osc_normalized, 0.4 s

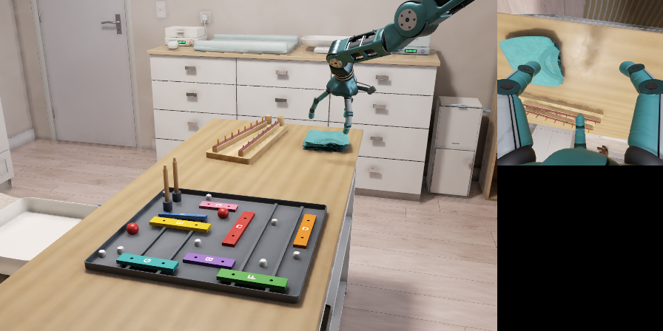R 643 -52 922, 20 0 -98, -17 98 -3, 134, tips 0 -75 153, 65 38 153, -65 38 153. Base. Camera -393 1193 1366, 71 -60 -35, -65 -76 0

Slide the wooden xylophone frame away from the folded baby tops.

[0.000, 0.000, 0.000, 0.000, 0.000, 0.000, -0.81, 0.000, 0.000, 0.000, 0.000, 0.000, 0.000, 0.000, 0.000, 0.000, 0.656, 0.014, 0.068]
